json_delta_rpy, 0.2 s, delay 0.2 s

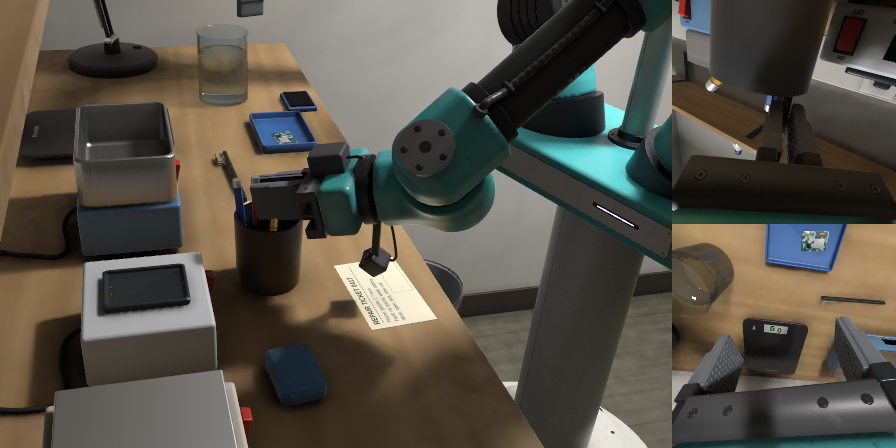R 598 -288 1062, 0 0 -100, 0 100 0, 94. L 765 124 972, 66 -71 -25, 72 69 -4, 8. Camera 1110 751 1358, -49 -71 -50, -84 54 5

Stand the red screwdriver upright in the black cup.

{"right": {"position": {"x": 0.0, "y": -0.1, "z": 0.0}}, "left": {"position": {"x": 0.0, "y": -0.4, "z": -0.4}, "grip": 0.32}}
